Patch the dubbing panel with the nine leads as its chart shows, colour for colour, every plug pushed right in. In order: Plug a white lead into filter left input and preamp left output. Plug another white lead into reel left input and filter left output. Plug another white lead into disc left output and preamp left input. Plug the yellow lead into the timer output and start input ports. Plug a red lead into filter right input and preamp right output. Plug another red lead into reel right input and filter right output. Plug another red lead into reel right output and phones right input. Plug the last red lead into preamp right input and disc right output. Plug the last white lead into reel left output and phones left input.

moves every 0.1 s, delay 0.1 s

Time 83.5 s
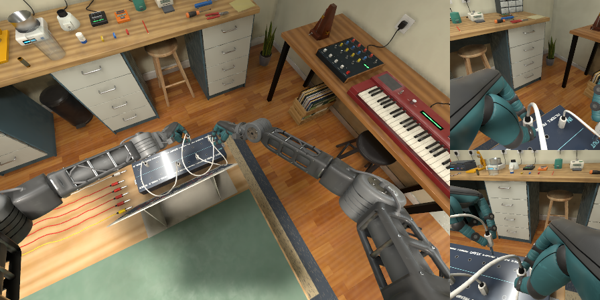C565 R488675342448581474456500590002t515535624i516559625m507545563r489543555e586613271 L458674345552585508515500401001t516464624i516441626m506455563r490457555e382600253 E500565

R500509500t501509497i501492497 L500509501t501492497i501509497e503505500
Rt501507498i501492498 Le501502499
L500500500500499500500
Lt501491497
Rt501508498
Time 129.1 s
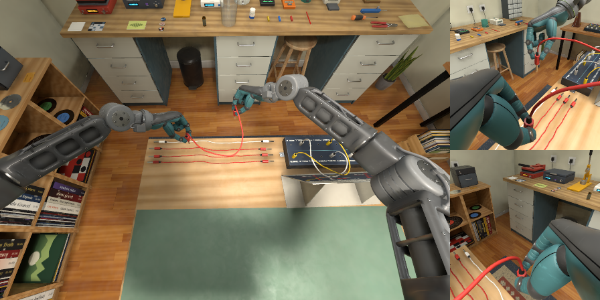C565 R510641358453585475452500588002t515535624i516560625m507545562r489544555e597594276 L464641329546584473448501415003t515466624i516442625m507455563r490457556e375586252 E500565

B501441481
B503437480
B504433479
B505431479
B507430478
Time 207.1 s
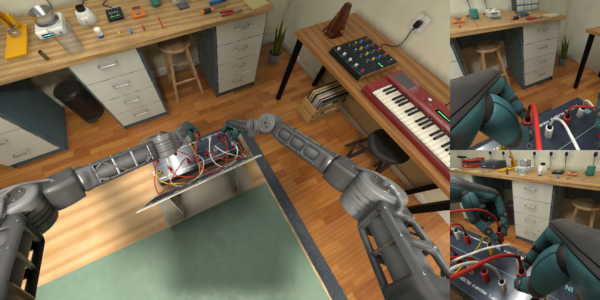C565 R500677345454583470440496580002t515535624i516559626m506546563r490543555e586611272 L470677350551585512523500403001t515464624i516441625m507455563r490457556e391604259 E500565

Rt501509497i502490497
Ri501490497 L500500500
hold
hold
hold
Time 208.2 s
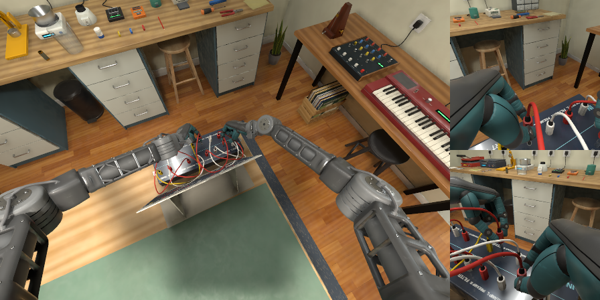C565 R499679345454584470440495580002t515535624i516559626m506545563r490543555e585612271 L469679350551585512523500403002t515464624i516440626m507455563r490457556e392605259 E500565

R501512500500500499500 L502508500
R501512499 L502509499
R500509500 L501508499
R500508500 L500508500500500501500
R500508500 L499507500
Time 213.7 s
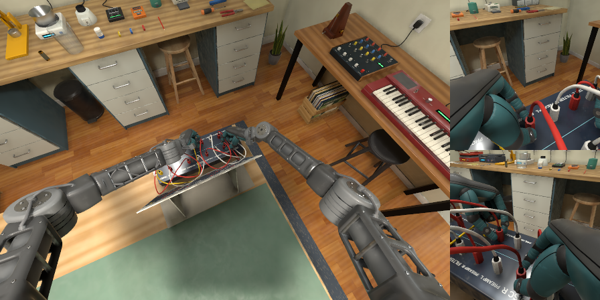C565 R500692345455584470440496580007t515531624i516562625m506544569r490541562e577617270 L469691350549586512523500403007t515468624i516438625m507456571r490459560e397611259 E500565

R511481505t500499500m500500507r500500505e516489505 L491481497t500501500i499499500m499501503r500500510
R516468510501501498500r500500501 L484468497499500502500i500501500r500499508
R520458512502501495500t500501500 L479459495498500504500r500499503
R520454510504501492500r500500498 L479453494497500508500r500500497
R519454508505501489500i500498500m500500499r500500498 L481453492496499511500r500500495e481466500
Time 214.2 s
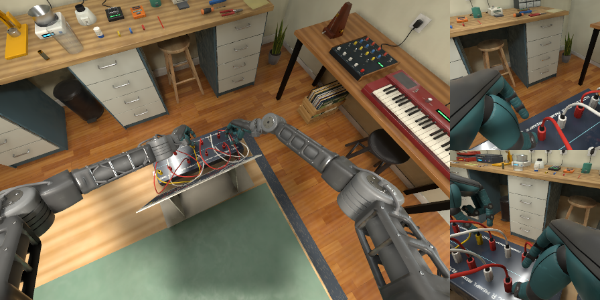C565 R506679349458586472441497580013t515528624i515568625m506544578r490540569e587610272 L463678348547588511523500403012t515472624i515434625m506457574r490459571e388602257 E500565

R519454506506501487500m500499498r500500498 L482453491496499512500e485466501
R518453507506502486500 L482452492495499513500
R518453506506502486500i500499500m500500498 L482453492495499514500
R517455506506501487500e513464505 L483454492495499514500
R515463505505501489500m500500498 L485462493495499512500
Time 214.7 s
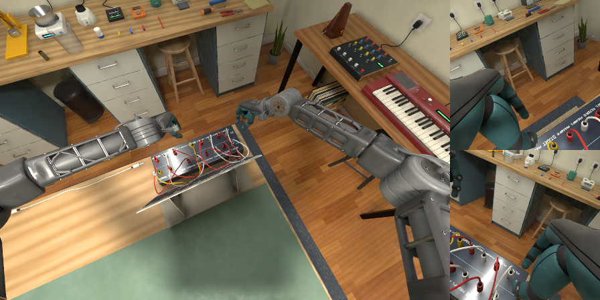C565 R517654354478596484443501582011t515528624i515566625m506543576r490540566e600590275 L452653343526596505526498403012t515472624i515434625m506457574r490459566e379586257 E500565

R511472504503501491500m500500499 L489471495496499509500
R506485501501501495500 L494484497
L498494499
hold
L500500500
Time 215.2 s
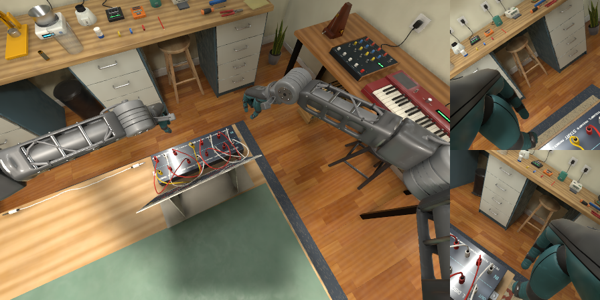C565 R522641355490599490445503583011t515528624i515565625m507544574r490540566e603581276 L447641340514599500527496404012t515472624i515434625m506457574r490459566e378579257 E500565

hold
hold
B499502501
B496507504
B493515509
B490524514
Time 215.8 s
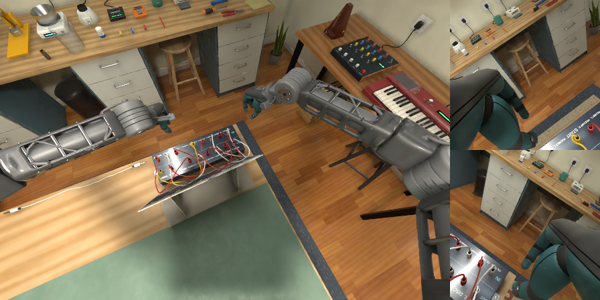C565 R523641356490599489445504583011t515528624i515565625m507544574r490540566e604581276 L447641340514599500527496404012t515472624i515434625m506457574r490459566e379579258 E500565

B486532519
B483540523
R499501499 B482546526
B480552529
B479557532
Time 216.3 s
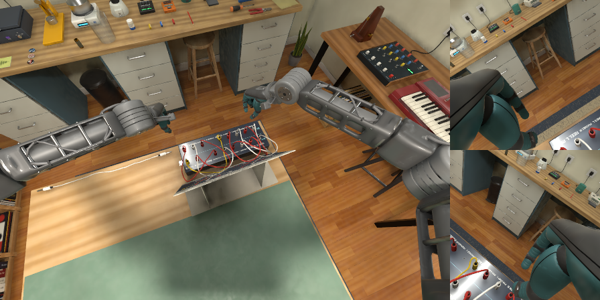C565 R522641356490599489444504583011t515528624i515565625m507544574r490540566e607581276 L447641340514599500527496404012t515472624i515434625m506457574r490459566e381579259 E500565

B480562534
B481565536
B482567537
B483568537
B485568536
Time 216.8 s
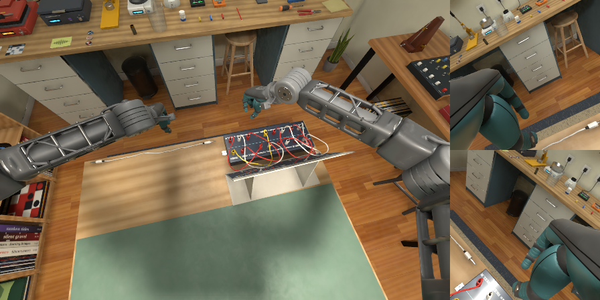C565 R522641356490599489444504583011t515528624i515565625m507544574r490540566e608581276 L447641340514599500527496404012t515472624i515434625m506457574r490459566e383579260 E500565

B488567536
B490563534
B492559532
B495554529
B497547525
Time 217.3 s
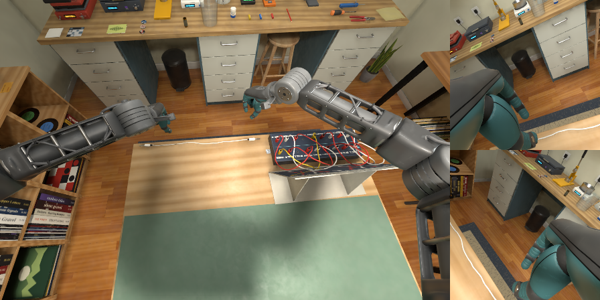C565 R522642355490599489445504583011t515528624i515565625m507544574r490540566e607581276 L447641340514599500527496404012t515472624i515434625m506457574r490459566e382579259 E500565

B497540521
B498532518
B500524513
B500514508
hold
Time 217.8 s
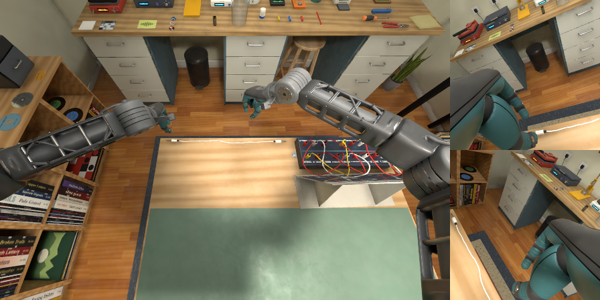C565 R522641356490599489445503583011t515528624i515565625m507544574r490540566e604581276 L447640340514599500527497404012t515472624i515434625m506457574r490459566e379579257 E500565

hold
hold
hold
hold
hold
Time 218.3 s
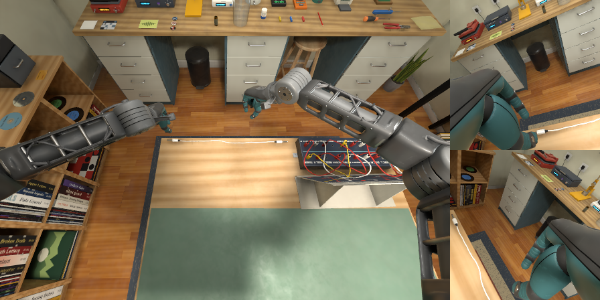C565 R522641356490599489445504583011t515528624i515565625m507544574r490540566e603581276 L447641340514599500527496404012t515472624i515434625m506457574r490459566e378579257 E500565

hold
R500502500 L500502500
R500508500e500508500 L500508500e500508500
R500516500e500517500 L500517500e500517500
R500522499e500522500 L500522499e500522500
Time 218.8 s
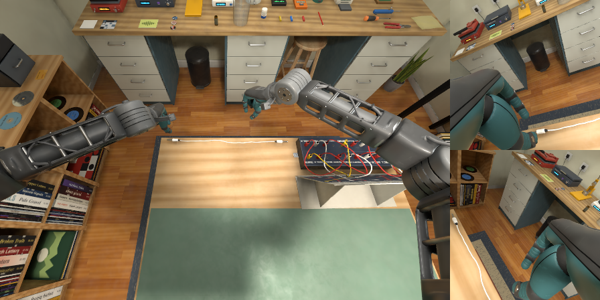C565 R522642356490599489445504583011t515528624i515565625m507544574r490540566e603580276 L447641340514599500527496404012t515472624i515434625m506457574r490459566e378578257 E500565

R500520500e500521500 L500520500e500521500
R500516501e500516500 L500515501e500517500
Re500509500 L500507500
R500501500
hold
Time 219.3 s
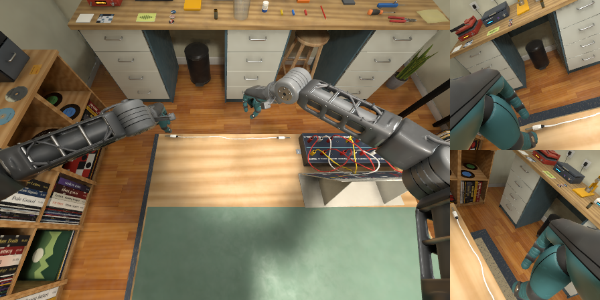C565 R522641356490599489445503583011t515528624i515565625m507544574r490540566e603581276 L447640340514599500527496404012t515472624i515434625m506457574r490459566e378579257 E500565

hold
hold
R504506500501502496500 L500506503500501504500
R510511501503504492500 L500511506499502508500
R515515501504505488500 L501516509499503512500
R518519501505506485500 L500519511499504515500
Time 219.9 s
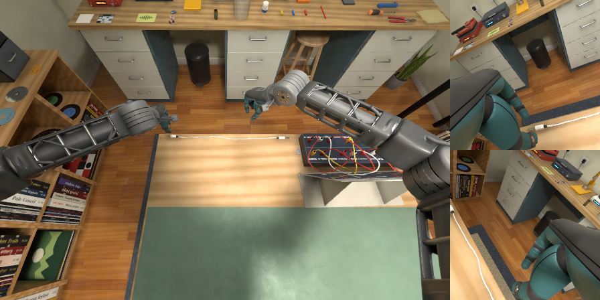C565 R524644356496600492447505585011t515528624i515565625m507544574r490540566e603581276 L447643341508600499526497404012t515472624i515434625m506457574r490459566e380580259 E500565

R518522501505507484500 L500522512499505517500
R519522501505507484500 L500522512499505517500
R520522501505507484500 L500522511499505517500e525505518
R519522501506507484500 L500522511499505517500e525503517
R519523501506507483500 L500522512499504517500
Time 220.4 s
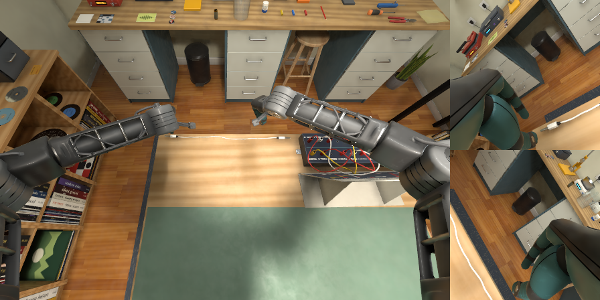C565 R536655357523597500460510591011t515528624i515565625m507544574r490540566e601581278 L446654347478598497518501402012t515472624i515434625m506457574r490459566e392583269 E500565

R519523502505507483500e486504506 L499522512499504517500
R519522502505507484500 L500523511499505517500
R519522502505507484500 L499523511499505517500
R519524501505507483500 L500523511499505517500
R519523501506507483500 L500523511499505516500
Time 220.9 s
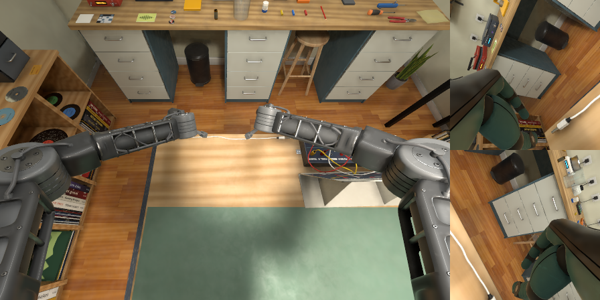C565 R547666358552586504476510597011t515528624i515565625m507544574r490540566e594585280 L444666354448586497509502400012t515472624i515434625m506457574r490459566e407587277 E500565

R518524501505507484500 L500523510500505516500
R516524502505507484500 L500523509500505517500
R512524501505507484500 L500524507499504517500
R509523501505507484500 L500523506499504516500
R506519501505506487500 L501519504499504513500
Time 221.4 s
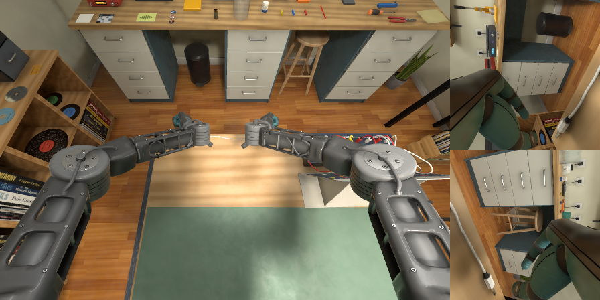C565 R558678359575566503491505599011t515528624i515565625m507544574r490540566e580595282 L443678359424565501500501400012t515472624i515434625m506457574r490459566e425597279 E500565

R504514500504504490500 L501514503500504510500
R503507500502502494500 L500507502500502506500
L500502500
hold
hold
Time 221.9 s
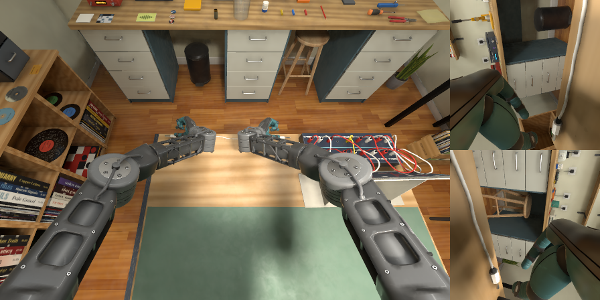C565 R560684359585553501499500600011t515528624i515565625m507544574r490540566e568602280 L442683361415553503496499400012t515472624i515434625m506457574r490459566e436603278 E500565

hold
hold
hold
R501501500
L501500500
hold
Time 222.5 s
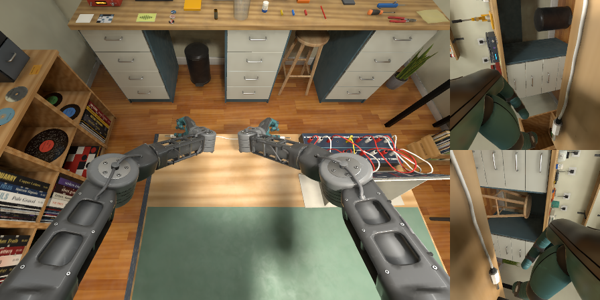C565 R560684359585553501499500600011t515528624i515565625m507544574r490540566e569602280 L442683361415553503496500400012t515472624i515434625m506457574r490459566e435603278 E500565

hold
hold
R508506501 L492508501500499500500e502501498
R515513501500501500500 L485516501
R515520500e493510496 L486521501500499500500
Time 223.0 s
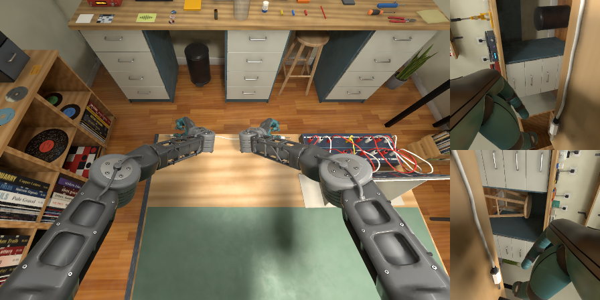C565 R563686360585553501499500600011t515528624i515565625m507544574r490540566e569603280 L440686361415553503497500400012t515472624i515434625m506457574r490459566e436603278 E500565

R508523500 L492524500501499499500
R503520500 L497520500
R501514500 L499514500500500500500
R499509501 L500509500
R500506501 L500506500
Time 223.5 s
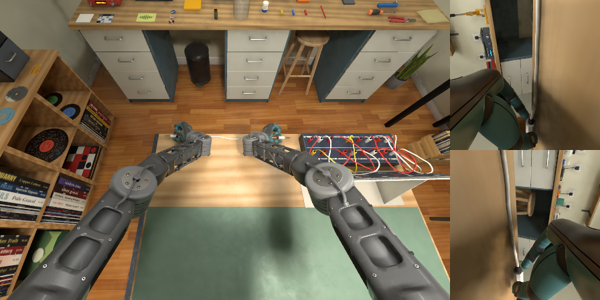C565 R566695360585553500500500600011t515528624i515565625m507544574r490540566e563609277 L437695361415553502498500400012t515472624i515434625m506457574r490459566e444611273 E500565

hold
R500501500 L500502500t501498500i500503499
Lt502493499i501508498m500500498r500500498
Lt503488497i502511497m500500497r500500497
Rt501504500i501496500 Lt503487497i502512497
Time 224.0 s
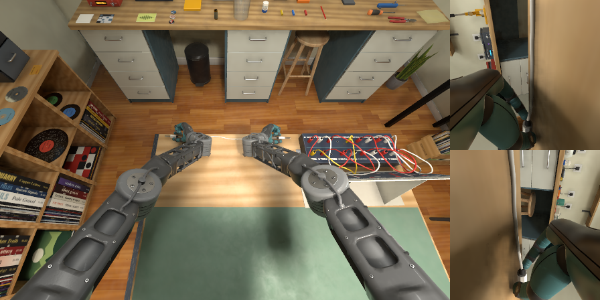C565 R566697360585553500499500600011t514528624i515565625m507544574r490540566e561611276 L437696361415553502498500400007t513470624i515438624m506457573r490459565e446613272 E500565

R502501499 L499502498t503487496i502514495m500500497r500500497
R503501499t500504500i500496500 L499503498i502514495m500500497r500500497
Rt500504500i500495500 L498503498t502489497i502516495m500500497
Rt500504500 Lm500500497r500500497
Ri501495500 Lm500500497
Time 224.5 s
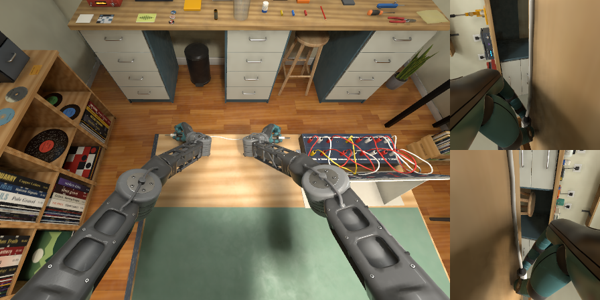C565 R566696360585553501499500600004t515533624i515561626m507544574r490540566e562611276 L437696362415553502498500400000t514464622i516440624m506457568r490459561e446613272 E500565

Rt501500500i500497500 L498502497t503487496i503516494m500500497r500499497
R500500498t501506498i501492497m500500499r500500499 L498500497
R500496498t502513495i503486494m500500497r500500497 L499497497m500499497r500499498
R497485499499500503500t502516495i503485494 L502487497498501498500
R493473500499499506500t500510497i501492497m500500497r500500497 L507475498497502495500t501489496r500499498
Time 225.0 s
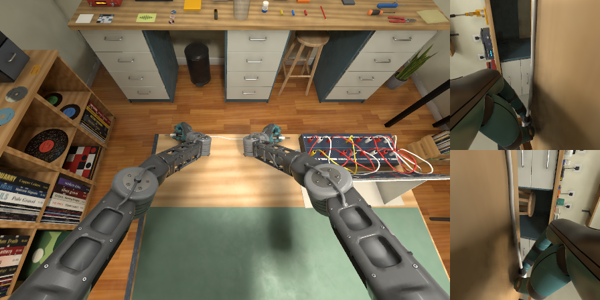C565 R566695360584553500499500600002t515534624i516558625m507544573r490540564e563610276 L437695361415553502497500400000t515463623i516440625m506456564r490458557e444612273 E500565

R491464501499499510500t500508498i500493498m500500497r500500497e539466512 L511464499495504490500t501489496i502514495m500499499e454462518
R490461498498498514500t501510497i501491497m500500497 L516461496493506487500t501487495i502516494r500499499e454459514
R492466495498498516500t502512496i502488496m500500497r500500497 L518466492491507486500
R494473494498498516500t502514495i503486495m500500497r500501497 L519473490491508485500
R495477494497498516500t502516494i503485494m500500497 L519476489491508485500
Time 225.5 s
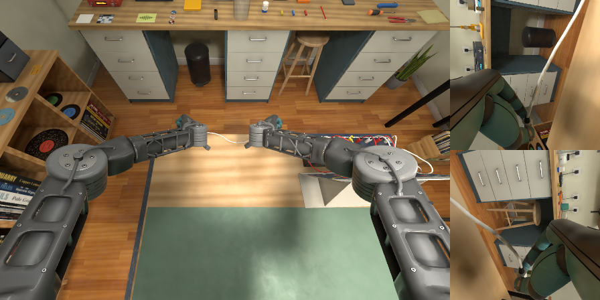C565 R561678358570571501495503600001t515535624i516558625m507544568r490540560e583594281 L445679359429570504486491401001t514464623i516441624m506455563r490457556e422595279 E500565

R495478495497498516500t502517494i503483493m500500497r500501497 L518476490491507485500
R496479495497498516500t501514496i501485495m500500497r500501498 L518477491492507485500
R496479494498498516500t502516495i502484494m500500497r500501498 L518478491492507485500
R495479494498498517500t502514495i502486495m500501498r500501499e527485489 L518479491491507485500t502489497i502513496
R495479495498498517500t501509497i501491497r500501499 L518479491491508485500t502487496i502515495e484487496
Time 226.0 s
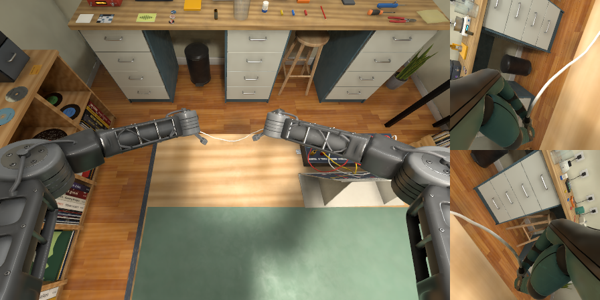C565 R558668355546589500490505599001t515535624i516558625m507544564r490542556e600586277 L456667353451587501468483407001t514464623i516441624m506455563r490457556e408586277 E500565

R496478495497498516500t501507498i500492497 L518479491492508485500t502486495i503516494
R496479494497498516500i500493497 L518478491492507485500t502484495i503517494
R496480494498498516500i501493498 L518480491491507485500
R496480494498498516500 L518479492491507486500
R496480495497497516500 L518479491492507486500
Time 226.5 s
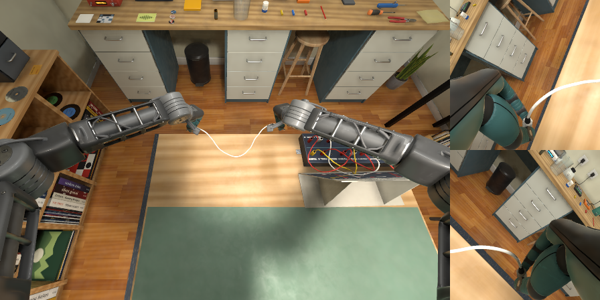C565 R554657352518598497484506599002t515534624i516559625m507545563r490543556e612581270 L467656348476597492450481415001t514464624i516441625m506455562r490457556e400581275 E500565

R497480495497497516500 L518480491492508485500t502490496i502511496
R496480494498498516500 L517481491491508485500t501492497i501509497
R496481494498498516500 L518481492491507485500t502490496i502511496
R496481495497498517500 L518480492492507485500t502491497i501509497
R496481495497497517500 L518480492492507485500t502493498i501507498
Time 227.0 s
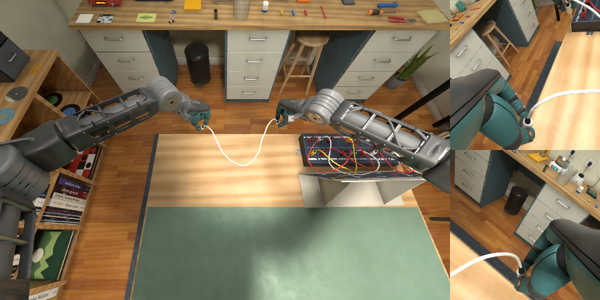C565 R551646349488599492478505597002t515535624i516559625m507545563r490543556e621579263 L478645343501598479434485426002t514465623i516441625m506455562r490457556e398582273 E500565

R496481495498497516500 L518481491491507486500
R496481494498498516500t502508498i502491497 L519481491491508486500t501494498
R496481494498498516500t501507498i501492498e509498489 L518481492492508485500
R495482495498498516500t502507498 L518482492492507485500
R496485496498498513500 L515485493493506488500i501507498
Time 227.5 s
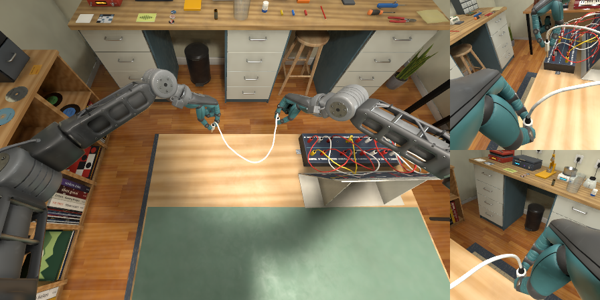C565 R547635345460591487473502596002t515534624i516559626m507545563r490543556e627578257 L489634338523590464421495438003t515465623i516441625m506455562r490457556e400586273 E500565

R498489497498498510500 L511489495495504491500e506502503
R499493499499499506500 L506494498497502495500e504501502
Le502501501
hold
hold
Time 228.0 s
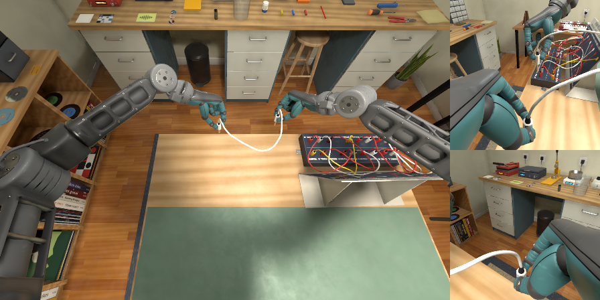C565 R546631344449585484471500596002t516534624i516559626m507545563r490543556e628579254 L493630336531585457418500443003t515466623i516441625m506455562r490457556e403588274 E500565

B500499500
B500495501
B500488502
B500479503
B500471505
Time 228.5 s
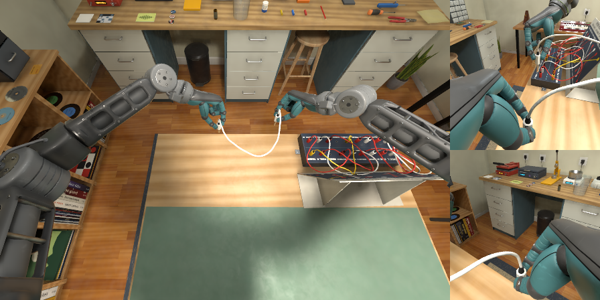C565 R546631344449585484471500596002t516534624i516559626m507545563r490543556e627579254 L493630336531585457418500443003t515466623i516441625m506455562r490457556e402588274 E500565

B500463506
B500455507
Rt500507498i501492497 B499448508
B498443510
B498439511
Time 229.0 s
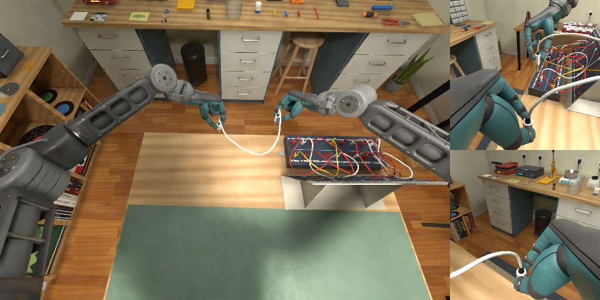C565 R546631344449585484471500596002t515534624i516559626m507545563r490543556e625579254 L493630336531585457418500443003t515466623i516441625m506455562r490457556e400588275 E500565

B498435511
B497432511
B496430511
B496429512
B495430512
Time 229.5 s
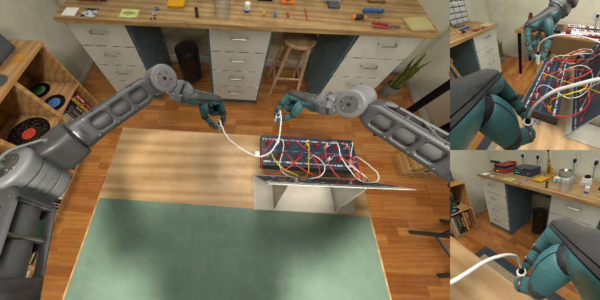C565 R546631344449585484471500596002t515534624i516559625m507545563r490543556e624579254 L493630336531585457418500443003t515466623i516441625m506455562r490457556e399588275 E500565

B494432512
B495434511
L499500500 B495438510
B493443509
B493448509
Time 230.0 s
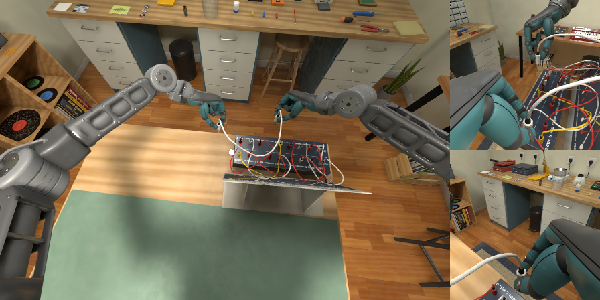C565 R546631344449585484471500596002t515534624i516559625m507545563r490543556e625579254 L493630336531585457418501443003t515466623i516441625m506455562r490457556e399588275 E500565

B495454508
B496462506
B496470505
B497478504
B498486503
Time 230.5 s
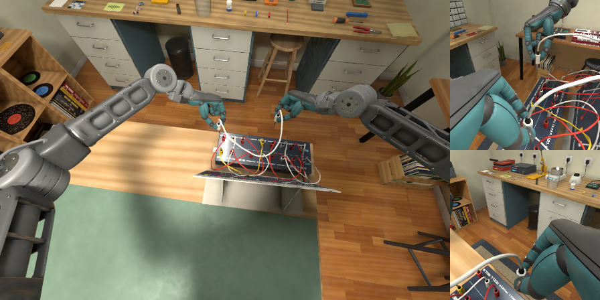C565 R546631344449585484471500596002t515534624i516559625m507545563r490543556e627579254 L493630336531585457418500443003t515466623i516441625m506455562r490457556e401588275 E500565

hold
hold
hold
hold
hold
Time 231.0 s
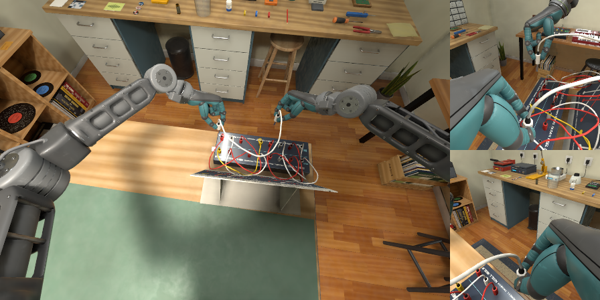C565 R546631344449585484471500596002t515534624i516559625m507545563r490543556e628579254 L493630336531585457418500443003t515466623i516441625m506455562r490457556e402588274 E500565

hold
hold
hold
R494508501 L507507499
R488517501501500501500 L516516497
R481525501502500502500 L524524495499500499500
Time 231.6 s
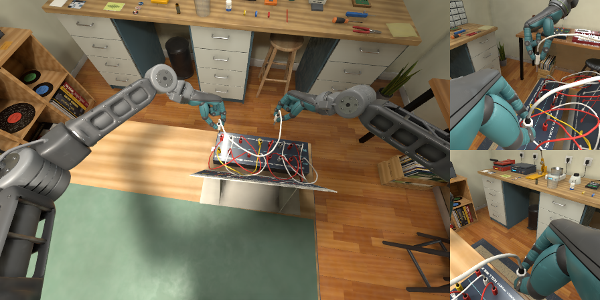C565 R545632345449585485471500596002t515534624i516559625m507545563r490543556e628580255 L494631336531585457418500443003t515466623i516441625m506455562r490457556e403589274 E500565

R478531502 L529529495
R476534503502501502500 L531533495500500499500
R478536503502501502500 L529534495
R482540502t501508498i501493498e485516510 L522538496500500499500e521516501
R487542502501500501500e485517508 L515541497t501491498i501509497e520516499
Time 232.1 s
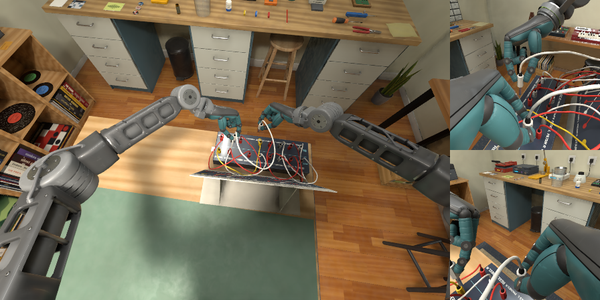C565 R533648346446583487471496596002t515534624i516559625m507545563r490543556e621588260 L509647334532584456418501443003t515466623i516441625m506455562r490457556e414597276 E500565

R493539501e488518504 L508539499t501492498i501508497
R498534500e491516501 L504534499t501491498i501509497
R501525500 L501525499t501489496i501511496
R500515501 L500515500t502487496i502513496
R500507501 Lt501492498i501507498
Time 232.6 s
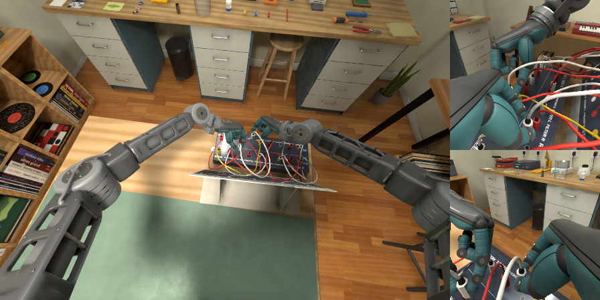C565 R530667346446583488471495596002t515534624i516559625m507545563r490543556e615596263 L513666333532583455418501443002t514465624i516441625m506455562r490457556e422605275 E500565

L500502501t501494498
hold
Li501507498
hold
hold
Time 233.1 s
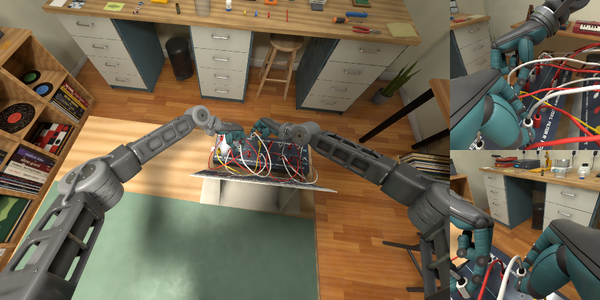C565 R530669346446583488471495596002t515534624i516559625m507545563r490543556e614597262 L513668333532584456418501443003t514466623i516441625m506455562r490457556e423606274 E500565

L499499500
hold
R499500500 L499500500
hold
hold
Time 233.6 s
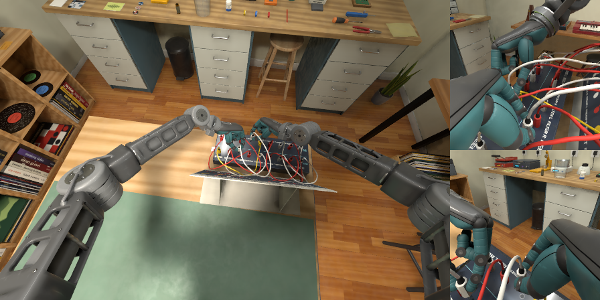C565 R530669346446583488471495596002t515534624i516559625m507545563r490543556e614597263 L513668333532584456418501443003t514466623i516441625m506455562r490457556e423606274 E500565

hold
R500505501499500499500 L502505500499500500500
R500509502498500498500 L503510499498500501500
R500510501498500498500 L502511499
R500509500 L500509500
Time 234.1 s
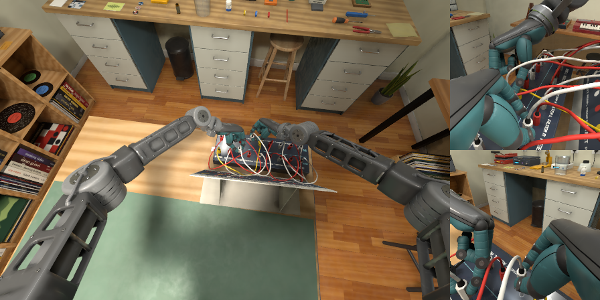C565 R530672346447584486471497596002t515534624i516559625m507545563r490543556e613598263 L514670333532583454418500443003t514466623i516441625m506455562r490457556e425607274 E500565

R500509500 L500508500
R499507500 L500507500
R500504500
L500502500
L500501500
